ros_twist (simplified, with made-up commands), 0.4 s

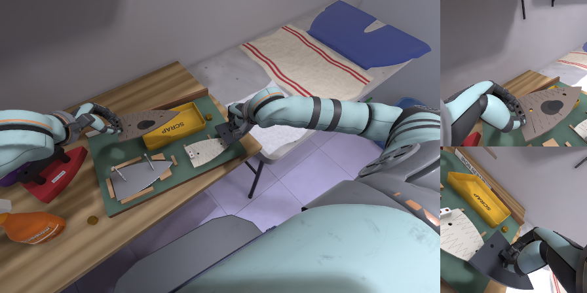R 396 -278 96, 0 0 -100, 100 -2 0, 8, tips 13 27 104, 18 48 106, 3 49 105. L 477 25 195, -5 -53 -85, -100 8 1, 19, tips 12 -23 104, 17 -55 106, 3 -54 105. Base. Camera 88 -36 620, 43 -27 -86, -49 -87 3

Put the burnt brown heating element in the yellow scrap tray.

right_twist: {linear: {x: -0.001, y: -0.002, z: 0.000}, angular: {x: 0.00, y: 0.00, z: 0.00}}
right_gripper: {position: 0.000}
right_thumb: {thumb_x: 0.000, thumb_y: 0.000, thumb_z: 0.000}
right_index: {index_x: 0.000, index_y: 0.000, index_z: 0.000}
right_middle: {middle_x: 0.000, middle_y: 0.000, middle_z: 0.000}
left_twist: {linear: {x: 0.125, y: -0.157, z: -0.085}, angular: {x: 0.00, y: 0.00, z: -0.09}}
left_gripper: {position: 0.004}
left_thumb: {thumb_x: 0.000, thumb_y: 0.000, thumb_z: 0.000}
left_index: {index_x: 0.000, index_y: 0.000, index_z: 0.000}
left_middle: {middle_x: 0.000, middle_y: 0.000, middle_z: 0.000}
cmd_vel: {linear: {x: 0.000, y: 0.000}, angular: {z: 0.000}}
